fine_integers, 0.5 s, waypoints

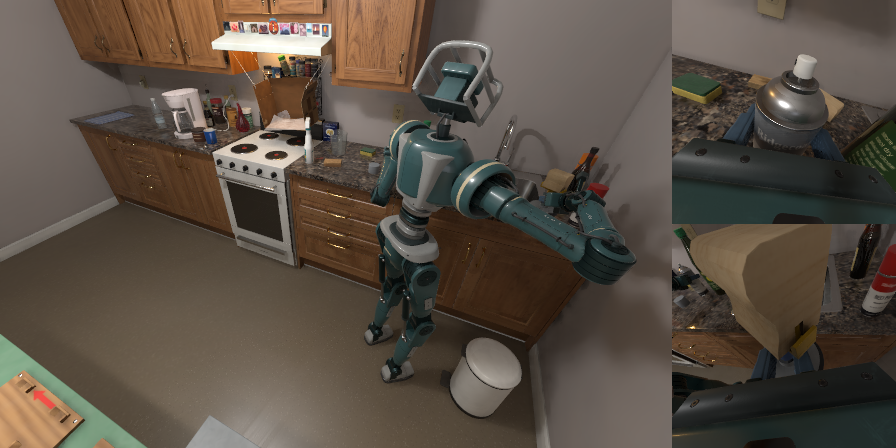R 418 -180 1162, 42 78 -46, 88 -47 0, 21. L 270 671 1043, 62 73 -28, 76 -65 -1, 66. Base. Camera -615 -777 1698, 26 76 -59, 95 -32 1
41763,-17951,116167,-19784,-11903,-11999,2054,26962,67091,104295,-19755,-9034,-14829,6641,0,0,0

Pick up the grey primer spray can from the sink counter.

41710,-17986,116231,-19770,-11898,-12018,0,26239,61053,107220,-21788,-6333,-16256,5648,3,-2,1
